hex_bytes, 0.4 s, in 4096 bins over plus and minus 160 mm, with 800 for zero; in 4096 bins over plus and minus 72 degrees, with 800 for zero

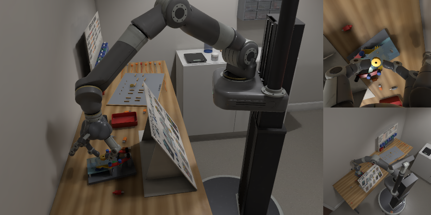R -253 672 808, 3 100 -1, -92 3 38, 27, tips 0 -27 158, 30 121 160, 0 24 160, -30 121 160. Base. Camera 1611, -2 50 87, 100 4 0

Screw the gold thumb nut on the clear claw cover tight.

8167F08057FB7D126FD3480080080080080F7F2800800800800800800800800800
